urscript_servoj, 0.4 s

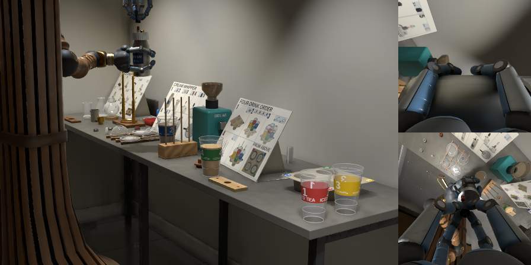R joints 20 97 -78 111 102 -98 -151, 531 55 617, -1 0 -100, -43 -91 0, 18, tips 0 -18 179, 19 0 179, 0 20 178, -18 0 178. L joints 76 -45 -47 128 59 -86 138, 571 0 423, 71 -71 1, 49 51 71, 39, tips 0 33 175, 25 2 173, -3 -26 173, -25 -2 172. Torso joints 549. Base. Camera -1282 -1993 604, 72 66 -19, 68 -74 1
servoj([0.3451, 1.7008, -1.3595, 1.9459, 1.7751, -1.7175, -2.6434]) # right
rq_move(231) # right
set_thumb([0.000, -0.018, 0.179]) # right
set_index([0.019, 0.000, 0.179]) # right
set_middle([0.000, 0.020, 0.178]) # right
set_ring([-0.018, 0.000, 0.178]) # right
servoj([1.3350, -0.7881, -0.8284, 2.2372, 1.0338, -1.4996, 2.4119]) # left
rq_move(204) # left
set_thumb([0.000, 0.033, 0.175]) # left
set_index([0.025, 0.002, 0.173]) # left
set_middle([-0.003, -0.026, 0.173]) # left
set_ring([-0.025, -0.002, 0.172]) # left
set_torso([0.549])
set_base([0.000, 0.000, 0.0000])

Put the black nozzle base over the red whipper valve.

servoj([0.3315, 1.6860, -1.3992, 1.9330, 1.7373, -1.6872, -2.6523]) # right
rq_move(251) # right
set_thumb([0.001, -0.003, 0.170]) # right
set_index([-0.004, 0.000, 0.165]) # right
set_middle([0.000, -0.004, 0.164]) # right
set_ring([0.003, 0.000, 0.166]) # right
servoj([1.3331, -0.7883, -0.8320, 2.2467, 1.0226, -1.5017, 2.4214]) # left
rq_move(223) # left
set_thumb([-0.001, 0.007, 0.161]) # left
set_index([0.008, -0.016, 0.165]) # left
set_middle([0.017, -0.008, 0.164]) # left
set_ring([-0.010, 0.018, 0.165]) # left
set_base([0.000, 0.000, -0.0004])
